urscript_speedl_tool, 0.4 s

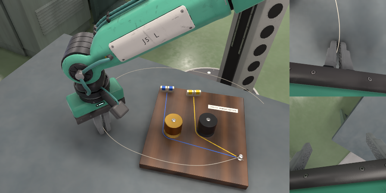R -187 247 763, 0 100 0, 29 0 -96, 110. L -111 478 347, 1 100 0, -86 1 -51, 6. Camera 1340, -2 73 68, 100 2 0

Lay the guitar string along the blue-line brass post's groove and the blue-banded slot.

speedl(in_tool([-0.001, 0.000, 0.001, 0.00, 0.00, 0.00]), a=5) # right
rq_move(0) # right
speedl(in_tool([-0.012, -0.007, -0.007, -0.02, -0.01, 0.00]), a=5) # left
rq_move(255) # left
